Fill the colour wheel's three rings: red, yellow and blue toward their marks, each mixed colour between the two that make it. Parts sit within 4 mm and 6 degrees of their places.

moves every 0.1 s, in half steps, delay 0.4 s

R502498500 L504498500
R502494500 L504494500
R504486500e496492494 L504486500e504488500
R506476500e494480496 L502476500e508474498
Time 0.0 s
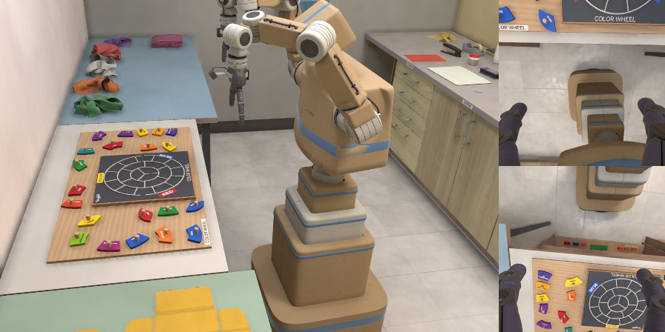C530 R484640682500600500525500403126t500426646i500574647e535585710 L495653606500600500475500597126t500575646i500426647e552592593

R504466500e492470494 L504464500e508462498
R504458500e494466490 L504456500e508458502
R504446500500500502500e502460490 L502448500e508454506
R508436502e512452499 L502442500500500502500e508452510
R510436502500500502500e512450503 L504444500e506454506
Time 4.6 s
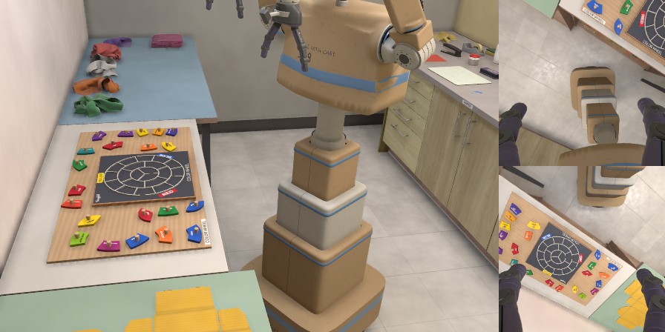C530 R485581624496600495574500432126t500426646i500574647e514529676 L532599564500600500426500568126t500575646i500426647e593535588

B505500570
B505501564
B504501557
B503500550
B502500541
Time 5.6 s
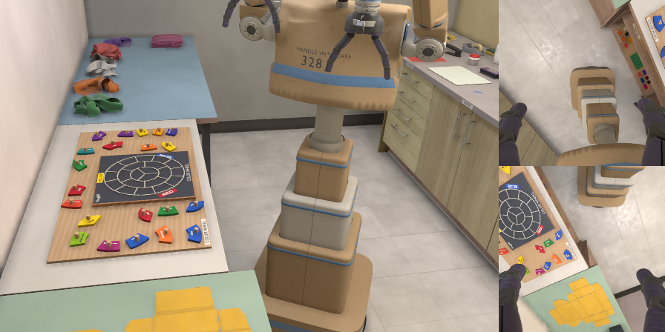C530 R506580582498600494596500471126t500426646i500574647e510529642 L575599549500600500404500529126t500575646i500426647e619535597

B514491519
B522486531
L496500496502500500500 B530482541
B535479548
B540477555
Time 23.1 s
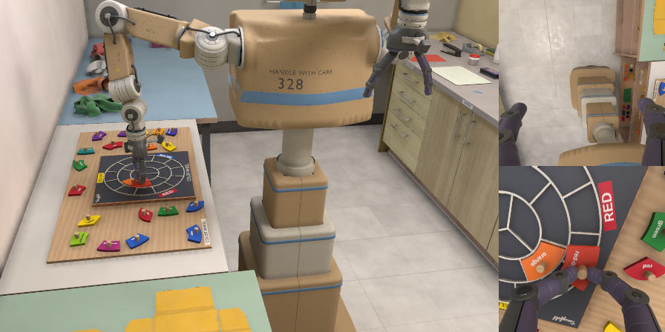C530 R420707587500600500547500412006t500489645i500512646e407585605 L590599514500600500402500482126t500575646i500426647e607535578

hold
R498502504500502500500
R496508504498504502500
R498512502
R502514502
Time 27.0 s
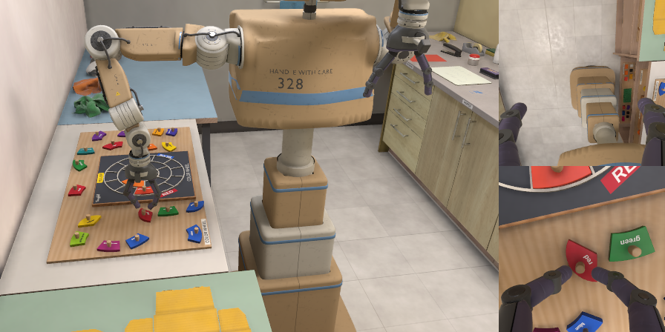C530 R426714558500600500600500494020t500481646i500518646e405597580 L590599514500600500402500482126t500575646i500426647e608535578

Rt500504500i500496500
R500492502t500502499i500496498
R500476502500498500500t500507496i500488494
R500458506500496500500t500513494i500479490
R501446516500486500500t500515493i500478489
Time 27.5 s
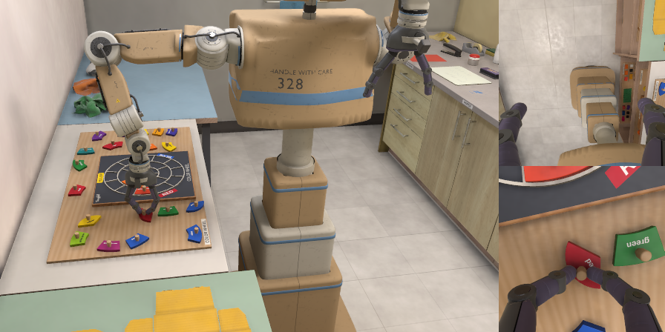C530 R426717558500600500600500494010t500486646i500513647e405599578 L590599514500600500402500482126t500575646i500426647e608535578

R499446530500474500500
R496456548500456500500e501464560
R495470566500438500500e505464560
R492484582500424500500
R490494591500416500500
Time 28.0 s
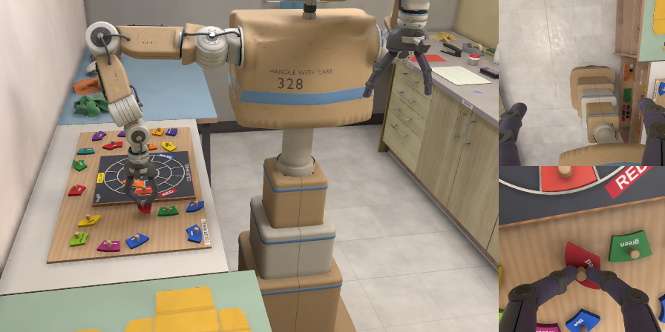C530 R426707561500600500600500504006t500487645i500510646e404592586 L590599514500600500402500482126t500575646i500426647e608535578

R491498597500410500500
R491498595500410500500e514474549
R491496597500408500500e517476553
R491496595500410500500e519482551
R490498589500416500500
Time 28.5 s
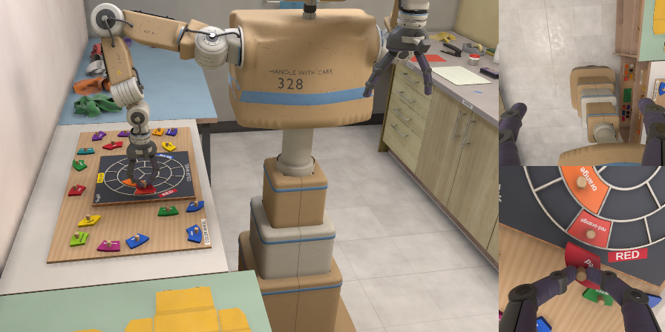C530 R424704581500600500576500565006t500487645i500510646e407583600 L590599515500600500402500482126t500575646i500426647e608535578

R492498576500426500500e518492543
R491506561500442500500e534510586
R496518542500460500500e545534610
R501528528500474500500e545548600
R503528518500486500500e533554564
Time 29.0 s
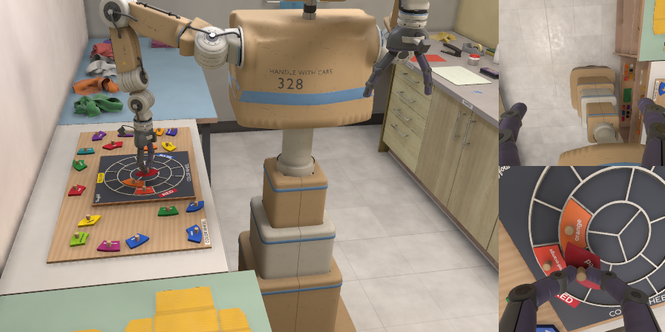C530 R421704604500600500510500599006t500487645i500510646e411578613 L590599514500600500402500482126t500575646i500426647e608535578

R502518506502494500500e518536533
Re504512510
R500496500500500500500
hold
hold
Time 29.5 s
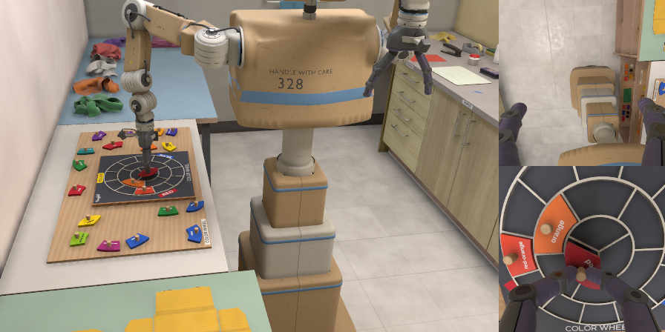C530 R420710611500600500489500599006t500487645i500510646e421589634 L590599515500600500402500482126t500575646i500426647e607535577

R502502502500500502500
R502506500500502504500e509518514
R502510500e515528521
R500512502e515524521
R502510502e509522512
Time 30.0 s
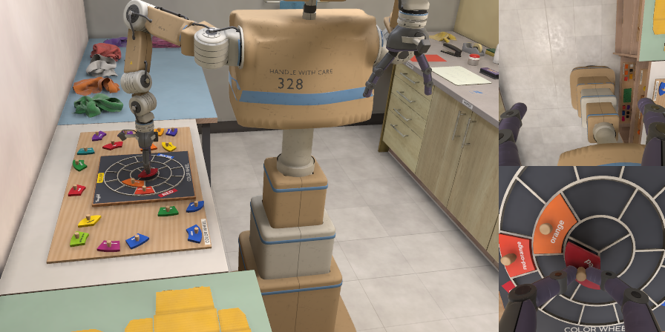C530 R420710611499600500489500599006t500487645i500510646e421589634 L590599515500600500402500482126t500575646i500426647e608535577

R502508502e504518506
hold
hold
hold
Rt500508497i500489496
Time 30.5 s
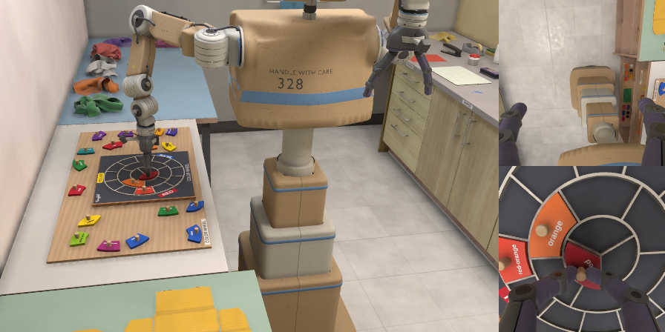C530 R420714610498600500490500599006t500487645i500510646e424595638 L590599515500600500402500482126t500575646i500426647e607535577

Rt500499500i500499500
Rt500498500i500502500
R500494502t500496500i500504500
R500480502t500492500i500509500e496476494
R500466498t500492500i500510500e487460481
R497462486t500495500i500507500e476454465
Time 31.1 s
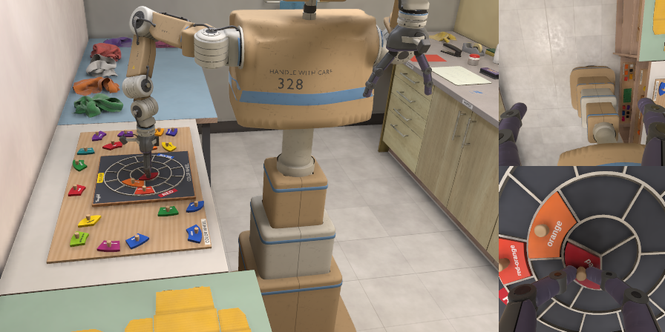C530 R420714610498600500490500599010t500485646i500512646e424595638 L590599515500600500402500482126t500575646i500426647e607535577

R488468469e465458450
R477480441
R466492416
R457498396
R448498380
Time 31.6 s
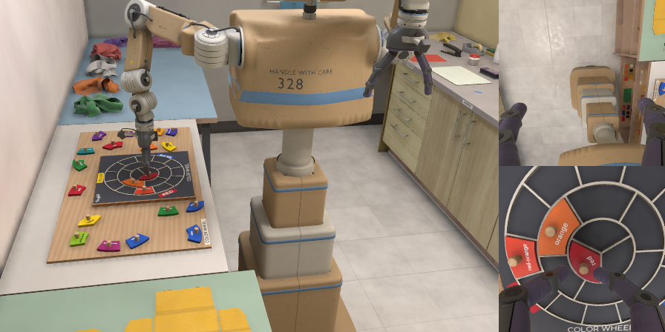C530 R419707608498600500490500599028t500477645i500522646e420586632 L590599515500600500402500482126t500575646i500426647e607535577

R448496376t500500501e461524408
R448496374500500500500e470532411
R448496372e475534407
R448496376e483532407
R448496376498500500500e491530400
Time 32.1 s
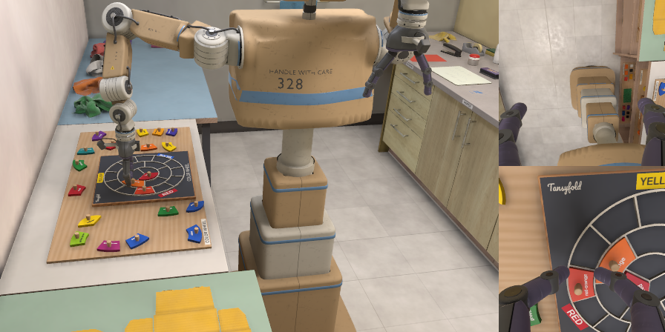C530 R407707580499600500490499599028t500477646i500522646e408589610 L590599514500600500402500482126t500575646i500426647e608535577

R450498378e499534396
R452496388e505532400
R459498402
R468508427500500500500
R477518447
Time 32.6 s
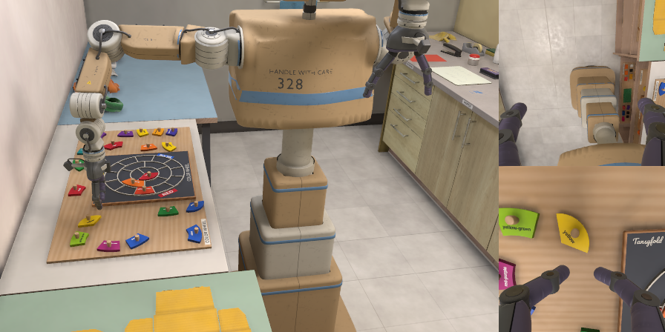C530 R393707547500600500490500599028t500477646i500522646e404598585 L590599514500600500402500482126t500575646i500426647e608535578

R484520469
R493514486
R498506496
R500500502
hold
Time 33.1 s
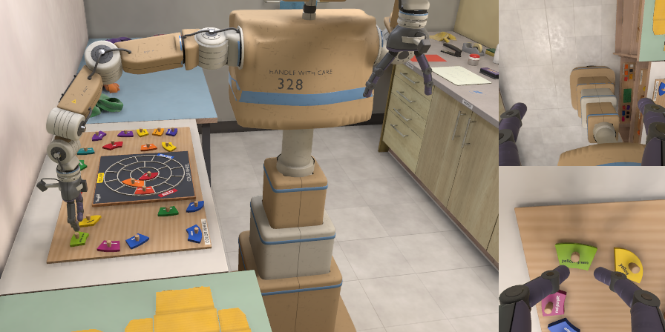C530 R385710528501600500490500599028t500477646i500522646e408605565 L590599514500600500402500482126t500575646i500426647e608535578

hold
R500508502t500506500i500496501
R500520500
R500524502t500506499i500496500
R502520502t500506500i500494500
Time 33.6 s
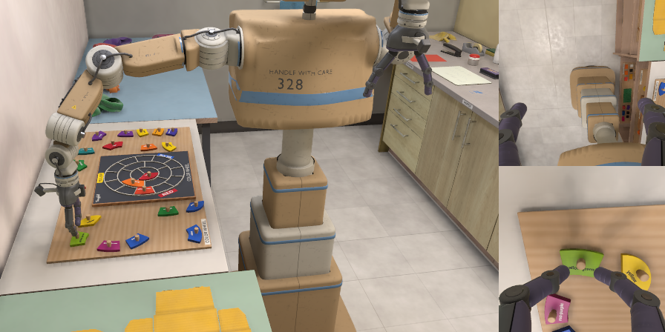C530 R385711527500600500490500599028t500477646i500522646e409606564 L590599514500600500402500482126t500575646i500426647e608535578

R502510504t500505500i500494500
Rt500505500
R502496502i500494500
R502492502t500506497i500491496
R502476502t500511494i500482491
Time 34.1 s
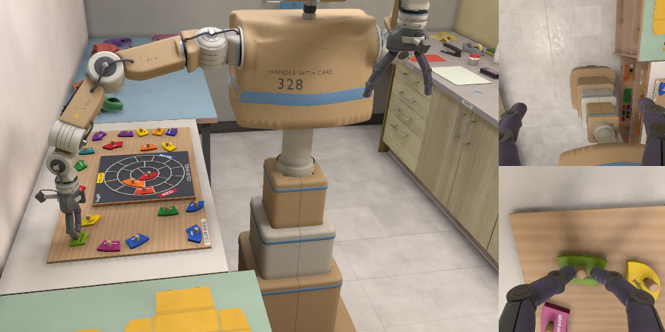C530 R385717527500600500490500599012t500487646i500515647e410609561 L590599514500600500402500482126t500575646i500426647e608535578

R502458506t500514493i500480489
R503446522500502500500i500481491
R504442542500504500500t500515494i500479490
R503454568500506500500t500515493i500478489
R504470590500510500500
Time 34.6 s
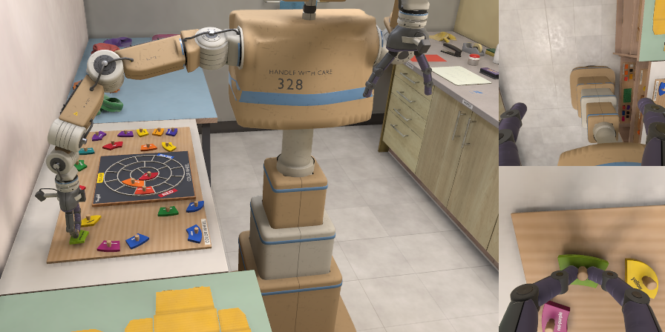C530 R384713527500600500490500599007t500489645i500512646e409606563 L590599514500600500402500482126t500575646i500426647e608535578

R505484610500512500500e487474593
R504492624500514500500e495476600
R506498632500514498500e503478598
R506498630500514498500e511478592
R504496632500514498500e516478589
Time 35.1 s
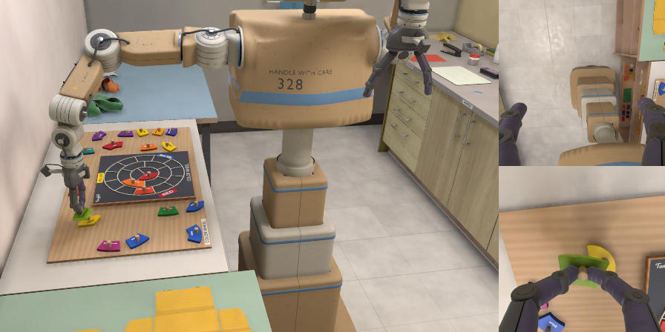C530 R385704546499600500497500600006t500489645i500512646e404598584 L590599514500600500402500482126t500575646i500426647e608535578

R504496632500514500500e522476585
R506496632500514500500e526480579
R506496628500514498500e530484573
R504496630500514498500e534488570
R504498628500514500500e535494566
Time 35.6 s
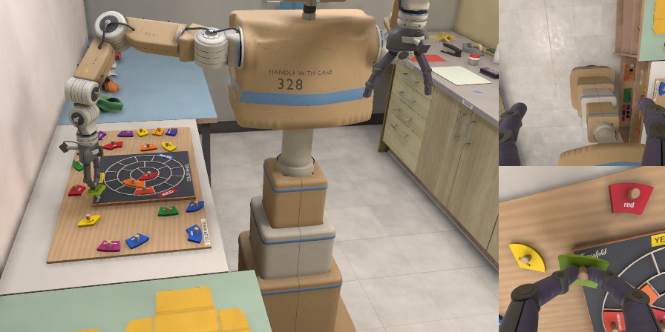C530 R386704580500600500510500600006t500489645i500512646e408591609 L590598514500600500402500482126t500575646i500426647e608535578

R506498614502512500500
R505498600502510500500
R504508578500508500500
R503518558500506502500
R502526536
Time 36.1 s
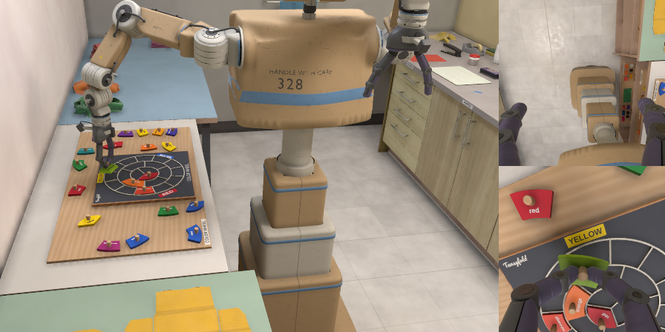C530 R387704612500600500522500598006t500489645i500512646e416588627 L590598515500600500402500482126t500575646i500426647e608535577

R501526520502502500500
R500516506500502500500
hold
R502498502
hold
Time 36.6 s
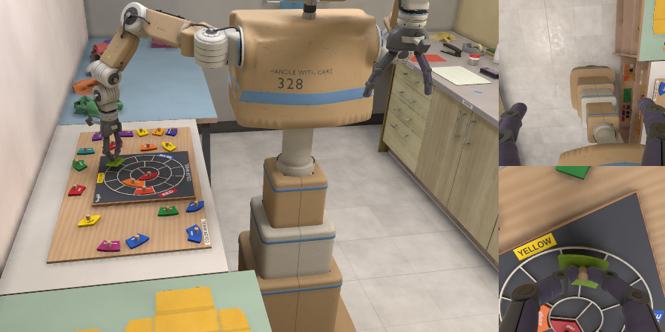C530 R387709626500600500526500596006t500489645i500512646e419592632 L590599515500600500402500482126t500575646i500426647e608535577

hold
R502500500500494500500
R502506498500490498500
R500510500
R500512500
R502512500
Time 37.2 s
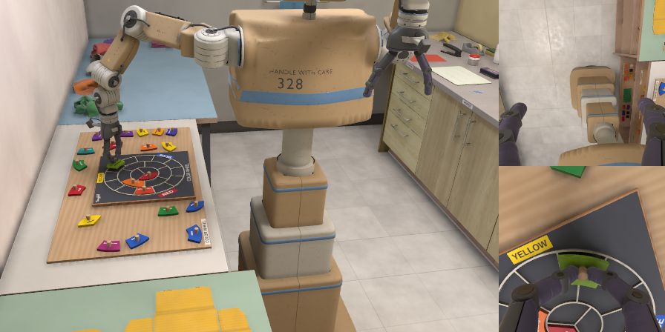C530 R387710626500600500527500596006t500489645i500512646e419593632 L590599515500600500402500482126t500575646i500426647e608535577

R502508502
hold
hold
hold
Rt500508497i500489496
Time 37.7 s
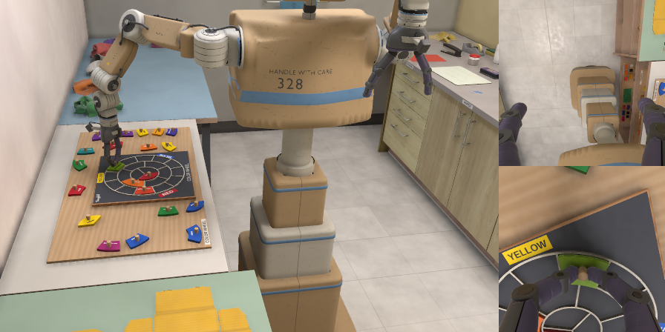C530 R387714625501600500523500597006t500489645i500512646e418597631 L590599515500600500402500482126t500575646i500426647e608535577

Rt500499500i500499500
R502496502t500498500i500502500
R502494502t500496500i500504500
R502480500t500491500i500509500
R502464498t500491500i500509500
R501460486500504500500i500505500
R502466468498512500500i500502500
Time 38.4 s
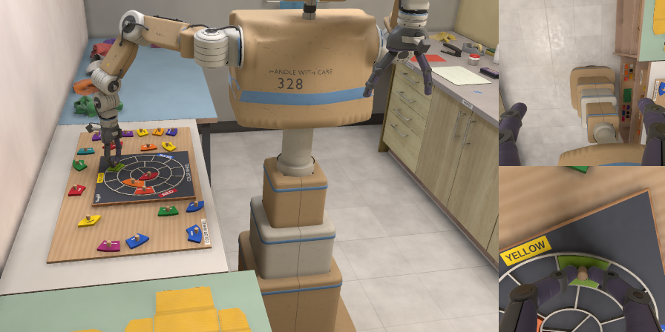C530 R387714626501600500523500597012t500486646i500515647e418596631 L590599515500600500402500482126t500575646i500426647e608535577

R501480436498522500500e491494486
R500492410500530500500e483512477
R500498384500538500500
R501498368500544500500
R501498364500546500500
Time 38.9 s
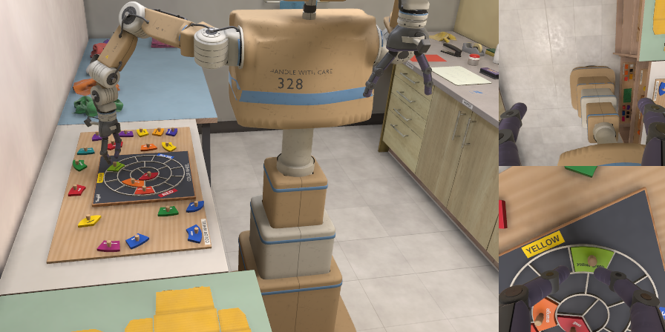C530 R387706618501600500531500595028t500477646i500522647e418590630 L590599515500600500402500482126t500575646i500426647e608535577

R499496364500544500500e464532428
R499496364500544500500e468536417
R499496366500546500500e469536407
R502498376500544500500
R503498392500538502500
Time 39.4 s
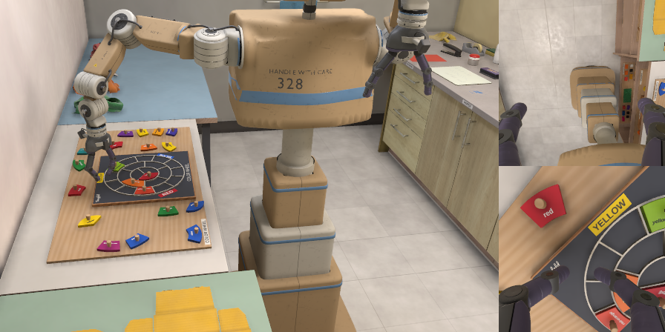C530 R387706585501600500564500577028t500477646i500522647e410596616 L590599514500600500402500482126t500575646i500426647e608535577

R502508422500528502500
R501518442500520500500
R500520466500512500500
R501516482
R502506496498502500500
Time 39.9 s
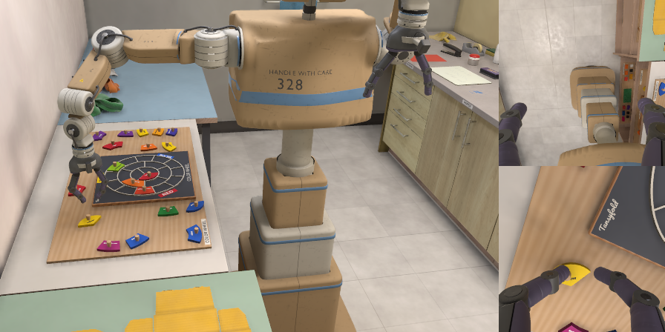C530 R387707555500600500586500551028t500477646i500522647e404603593 L590599514500600500402500482126t500575646i500426647e608535578

hold
R502496502
hold
R502500502t500504500i500495500e499494486
R500508502
